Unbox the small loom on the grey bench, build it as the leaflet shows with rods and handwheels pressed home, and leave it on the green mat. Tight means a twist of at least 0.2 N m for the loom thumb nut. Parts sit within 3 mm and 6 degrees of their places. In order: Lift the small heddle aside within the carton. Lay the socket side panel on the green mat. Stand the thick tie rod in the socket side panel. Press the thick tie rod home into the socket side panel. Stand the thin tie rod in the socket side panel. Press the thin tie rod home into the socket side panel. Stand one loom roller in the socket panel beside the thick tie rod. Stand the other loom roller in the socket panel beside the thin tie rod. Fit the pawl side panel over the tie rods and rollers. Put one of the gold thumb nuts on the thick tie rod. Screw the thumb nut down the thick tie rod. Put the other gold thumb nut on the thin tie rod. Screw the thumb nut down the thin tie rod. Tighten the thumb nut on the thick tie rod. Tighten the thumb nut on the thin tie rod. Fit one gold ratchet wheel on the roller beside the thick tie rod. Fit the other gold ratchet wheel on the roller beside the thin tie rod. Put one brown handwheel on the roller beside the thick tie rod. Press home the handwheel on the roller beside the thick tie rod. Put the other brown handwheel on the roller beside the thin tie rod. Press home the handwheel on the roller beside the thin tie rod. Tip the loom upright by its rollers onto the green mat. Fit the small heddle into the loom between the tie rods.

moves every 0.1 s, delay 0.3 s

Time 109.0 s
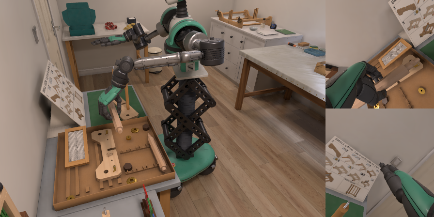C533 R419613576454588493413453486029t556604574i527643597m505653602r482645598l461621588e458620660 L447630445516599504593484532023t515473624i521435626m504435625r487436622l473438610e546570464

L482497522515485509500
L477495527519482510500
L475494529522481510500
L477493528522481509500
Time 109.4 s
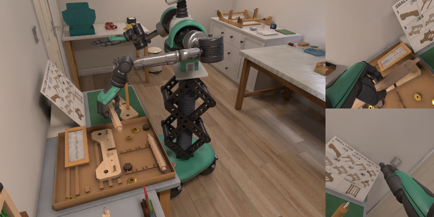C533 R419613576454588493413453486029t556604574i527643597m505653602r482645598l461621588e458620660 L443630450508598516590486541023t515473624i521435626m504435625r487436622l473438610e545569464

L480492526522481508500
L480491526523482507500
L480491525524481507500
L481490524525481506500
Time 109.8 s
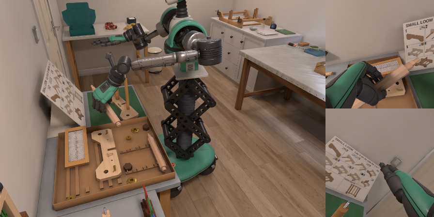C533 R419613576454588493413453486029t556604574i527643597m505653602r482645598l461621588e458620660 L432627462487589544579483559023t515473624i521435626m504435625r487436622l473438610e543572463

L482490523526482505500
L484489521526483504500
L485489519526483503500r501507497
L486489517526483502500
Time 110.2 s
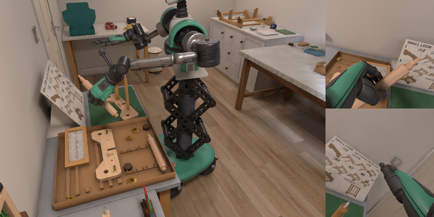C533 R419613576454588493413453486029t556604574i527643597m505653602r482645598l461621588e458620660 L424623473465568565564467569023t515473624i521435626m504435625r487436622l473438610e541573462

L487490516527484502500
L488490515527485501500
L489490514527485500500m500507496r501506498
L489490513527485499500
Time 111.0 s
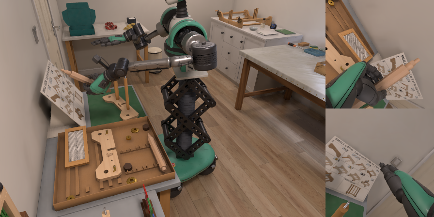C533 R419613576454588493413453486029t556604574i527643597m505653602r482645598l461621588e458620660 L411612486431512571538422549023t514473624i521435626m504435624r488436622l473438610e538576462

L494494507527488497500
L494495507528488496500
L494496506529488496500
L495498506529488496500
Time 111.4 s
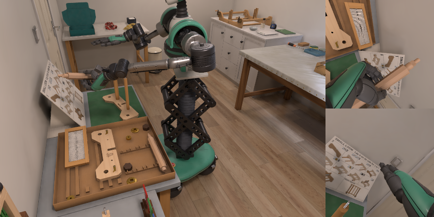C533 R419613576454588493413453486029t556604574i527643597m505653602r482645598l461621588e458620660 L407609489418487556528406521023t514473624i521435626m504435624r488436622l473438610e537577462

L496498505528489496500
L497499504527489496500
L497499504528489495500
L498500505529490495500
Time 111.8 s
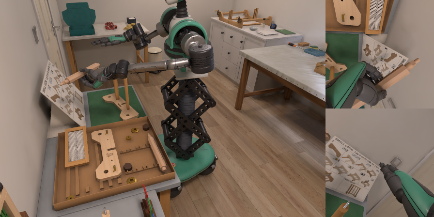C533 R419613576454588493413453486029t556604574i527643597m505653602r482645598l461621588e458620660 L405607491409474533523404486023t515473624i521435626m504435624r488436622l473438610e536579461

L498501504530490495500
L498502503530490495500
L499503504530490494500
L499503504529491495500
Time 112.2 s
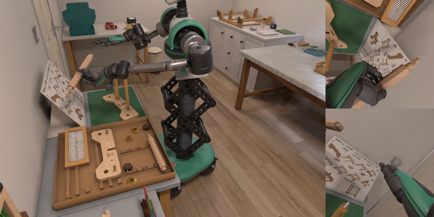C533 R419613576454588493413453486029t556604574i527643597m505653602r482645598l461621588e458620660 L403607491404472508521415452023t515473624i521435626m504435624r488436622l473438610e535580461

L500503504528491495500
L500504504528491495500
L501505504529491495500
L501505504529492495500m501507498
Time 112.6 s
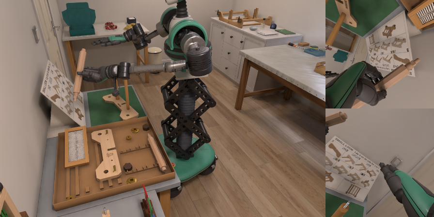C533 R419613576454588493413453486029t556604574i527643597m505653602r482645598l461621588e458620660 L403609492403481484525440424023t515473624i521435626m504435624r488436622l473438610e534581461

L501505504529492495500
L501505504529492495500
L502506505529492495500
L502505505530491495500
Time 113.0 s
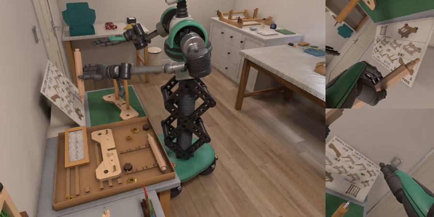C533 R419613576454588493413453486029t556604574i527643597m505653602r482645598l461621588e458620660 L403612492405498468532472409023t515473624i521435626m504435625r488436622l473438610e533582461

L502506505531491494500
L501506505530491494500
L501507505528492494500
L501506504522493494500
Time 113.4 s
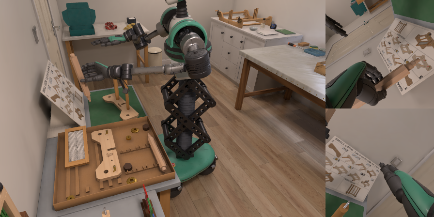C533 R419613576454588493413453486029t556604574i527643597m505653602r482645598l461621588e458620660 L404615494411520460542508410023t515473624i521435626m505435625r488436622l473438610e533583461

L501504502515495495500
L500501501508497497500
hold
hold
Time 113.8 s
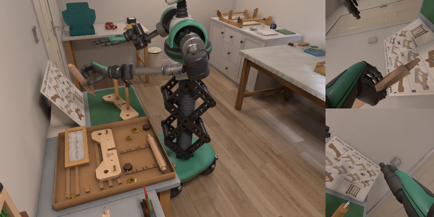C533 R419613576454588493413453486029t556604574i527643597m505653602r482645598l461621588e458620660 L404619496417542462553535423023t515473624i521435626m505435625r488436622l473438610e532584461

hold
hold
L501500506502501498500
L502501512506501494500
L502501516509502490500
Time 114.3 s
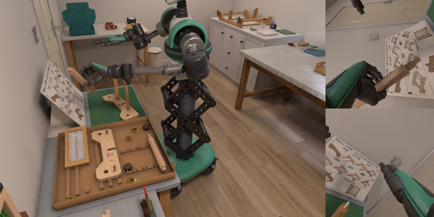C533 R419613576454588493413453486029t556604574i527643597m505653602r482645598l461621588e458620660 L404619496419545463555538425023t515473624i521435626m505435625r488436622l473438610e531585461

L501501517512503488500t500476492m500506498
L501501519513503487500
L501502519514503486500
L502503519515503485500
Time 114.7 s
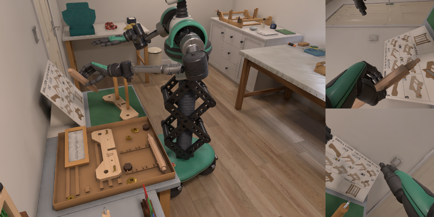C533 R419613576454588493413453486029t556604574i527643597m505653602r482645598l461621588e458620660 L405620500423556469557539428023t515473624i521435626m505435625r488436622l473438610e530585461

L501502519515503485500
L501502519514503485500
L501503519514503486500
L501503518515503486500
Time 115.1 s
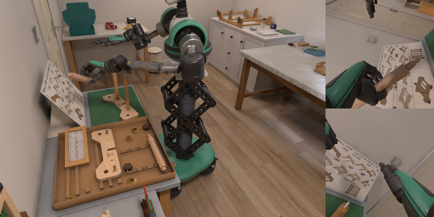C533 R419613576454588493413453486029t556604574i527643597m505653602r482645598l461621588e458620660 L406622509435574485562541433023t515473624i521435626m504435625r488436622l473438610e526587461

L501502518515503486500
L501502519515504485500
L501503519515504485500e485513504
L500503518514503486500
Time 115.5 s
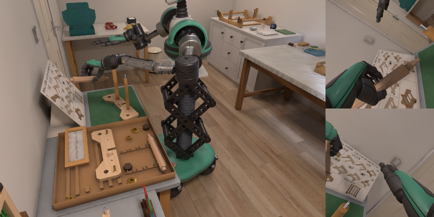C533 R419613576454588493413453486029t556604574i527643597m505653602r482645598l461621588e458620660 L406623517451587504568541439023t515473624i521435626m504435625r488436622l473438610e520590462

L500504517514503486500
L500503517514503486500
L500504518514503486500
L500504518514502486500
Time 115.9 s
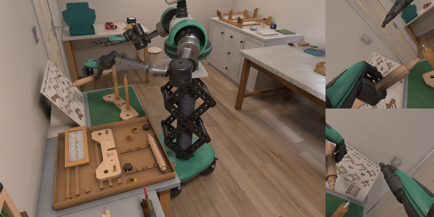C533 R419613576454588493413453486029t556604574i527643597m505653602r482645598l461621588e458620660 L407625525470592524573539444023t515473624i521435626m504435625r488436622l473438610e514595464

L500505518514502485500
L500505518514503486500
L500505519515503486500
L500505518514503486500
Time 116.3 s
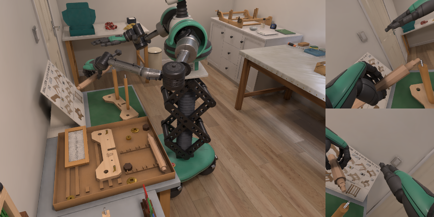C533 R419613576454588493413453486029t556604574i527643597m505653602r482645598l461621588e458620660 L408627533489589544578535448023t515473624i521435626m504435625r488436622l473438610e507600467

L500505518514503486500
L500505518514503486500
L501505519514503486500
L501505519514503486500
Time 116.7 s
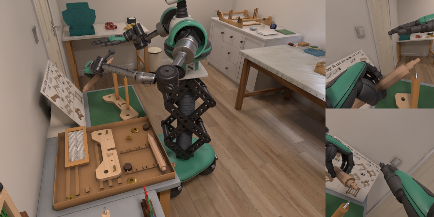C533 R419613576454588493413453486029t556604574i527643597m505653602r482645598l461621588e458620660 L409629542509579561582528451023t515473624i521435626m504435625r488436622l473438610e501605471

L501506519514503486500
L500507519514503486500e487512514
L500507519514503486500
L501506519514503486500
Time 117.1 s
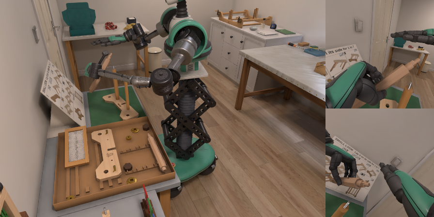C533 R419613576454588493413453486029t556604574i527643597m505653602r482645598l461621588e458620660 L410631550526561574585522452023t515473624i521435626m504435625r488436622l473438610e496611477

L502507520514503485500
L501507520514503485500
L501508520514503486500
L501510519514503486500
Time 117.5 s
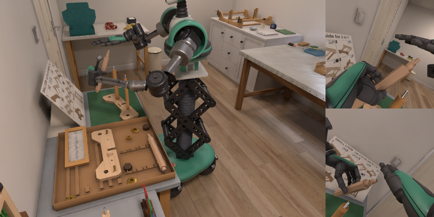C533 R419613576454588493413453486029t556604574i527643597m505653602r482645598l461621588e458620660 L410633558540539583587514452023t515473624i521435626m504435625r488436622l473438610e491617483

L501516518514503487500e496527528
L500525513511502489500e498528531
L501534509508501492500
L500530504
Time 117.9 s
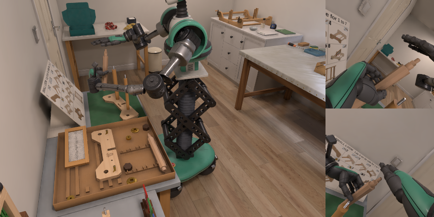C533 R419613577454588493413453486029t556604574i527643597m505653602r482645598l461621588e458620660 L411636566549512586586506450023t515473624i521435626m504435625r488436622l473438610e488625492

L501523502
L500511500500500500500
L501504500
hold
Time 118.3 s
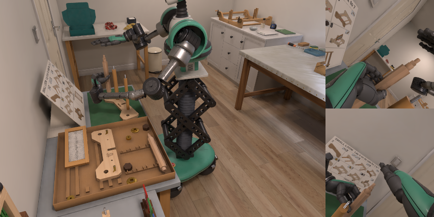C533 R419613577454588493413453486029t556604574i527643597m505653602r482645598l461621588e458620660 L411647569551499586586503449023t515473624i521435626m504435625r488436622l473438610e488631501

hold
L498499499
L496499498
hold
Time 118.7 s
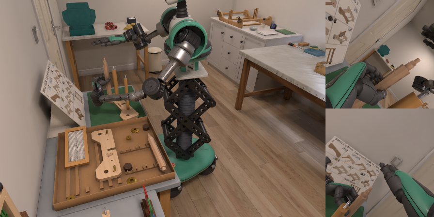C533 R419613577454588493413453486029t556604574i527643597m505653602r482645598l461621588e458620660 L411649569551499586586503449023t515473624i521435626m504435625r488436622l473438610e487632502

hold
Lt501476493r500506497
hold
hold
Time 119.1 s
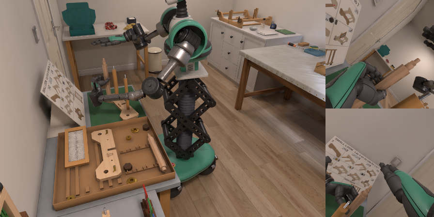C533 R419613577454588493413453486029t556604574i527643597m505653602r482645598l461621588e458620660 L410649569551499586586503449023t515473624i521435626m504435625r488436622l473438610e487631502

L501501500t501475492r501504498
L501504500
L501505500
L500505501
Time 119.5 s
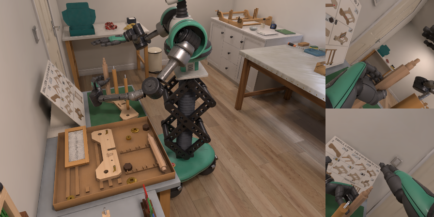C533 R419613577454588493413453486029t556604574i527643597m505653602r482645598l461621588e458620660 L411649569551499586586503449023t515473625i521435626m504435625r487436621l473438610e487631502

L500505501i499514495r500503499
L500505500
L500505500
L500504500
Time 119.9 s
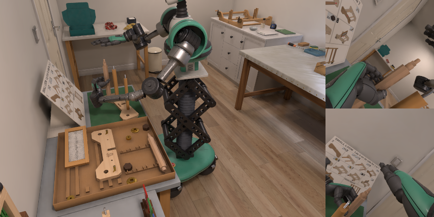C533 R419613576454588493413453486029t556604574i527643597m505653602r482645598l461621588e458620660 L411652569551499586586503449023t515473625i521435626m504435625r488436621l473438610e486632504

L500505500
L501505500
L501505500
L500504500
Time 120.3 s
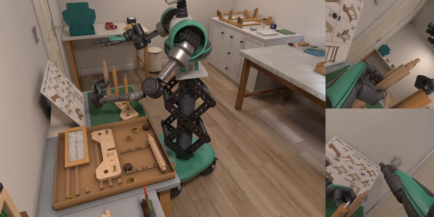C533 R419613576454588493413453486029t556604574i527643597m505653602r482645598l461621588e458620660 L411654569551499586586503449023t515473625i521435625m504435625r488436621l473438610e486632505

L500503500
L500499500
hold
hold
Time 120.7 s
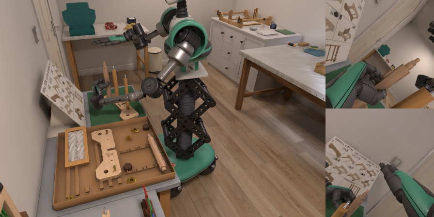C533 R419612577454588493413453486029t556604574i527643597m505653602r482645598l461621588e458620660 L411655569551499586586503449023t516473625i521435625m504435625r488436621l473438610e485632506

hold
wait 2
L500500500t500482495i500510497m500505498r500502499
Lt500495499i500503500m500501500r500501500
Lt500501500i500499500m500499500r500499500l500499500
